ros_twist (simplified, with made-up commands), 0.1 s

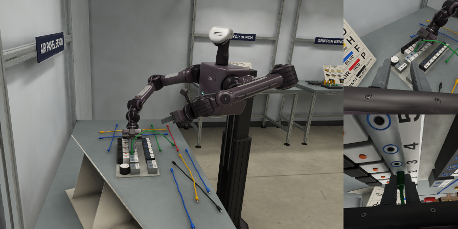R 564 -27 61, 20 67 -72, -96 28 0, 12. L 498 311 346, 44 -76 -47, -87 -50 0, 33. Base. Camera 947 1416 742, -37 -88 -30, -93 38 5

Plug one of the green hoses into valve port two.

right_twist: {linear: {x: 0.000, y: 0.000, z: 0.000}, angular: {x: 0.00, y: 0.00, z: 0.00}}
right_gripper: {position: 0.024}
left_twist: {linear: {x: 0.000, y: 0.000, z: 0.000}, angular: {x: 0.00, y: 0.00, z: 0.00}}
left_gripper: {position: 0.033}
cmd_vel: {linear: {x: 0.000, y: 0.000}, angular: {z: 0.00}}
